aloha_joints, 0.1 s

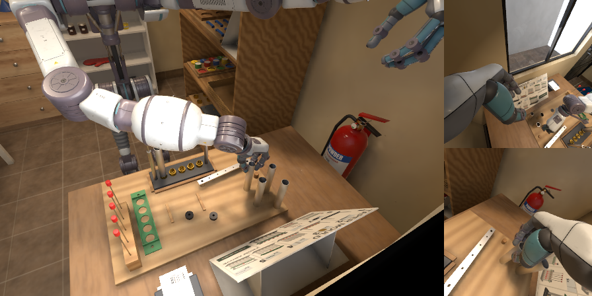R joints 81 -4 -85 54 98 -57 -48, 684 329 154, 0 0 -100, -13 99 0, 17, tips 22 40 153, 33 75 154, 9 79 154. L joints 101 37 -19 27 59 -106 -12, 809 542 596, -26 -47 -85, -96 21 18, 42, tips 22 -27 153, 30 -89 155, 6 -89 154. Torso joints 560. Base. Camera 1145 -17 807, -63 32 -71, 41 91 4
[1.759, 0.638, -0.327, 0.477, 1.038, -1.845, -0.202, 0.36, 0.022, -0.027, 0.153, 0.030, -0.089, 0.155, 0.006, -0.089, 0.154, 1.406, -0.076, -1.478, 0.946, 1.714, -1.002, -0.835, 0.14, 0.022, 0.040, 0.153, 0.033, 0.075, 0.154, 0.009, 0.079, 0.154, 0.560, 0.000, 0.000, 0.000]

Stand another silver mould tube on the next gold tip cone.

[1.758, 0.639, -0.326, 0.479, 1.038, -1.846, -0.201, 0.36, 0.022, -0.026, 0.153, 0.030, -0.089, 0.155, 0.006, -0.090, 0.155, 1.412, -0.073, -1.475, 0.954, 1.713, -1.007, -0.828, 0.01, 0.023, 0.058, 0.147, 0.032, 0.068, 0.152, 0.009, 0.069, 0.150, 0.560, 0.000, 0.000, 0.000]
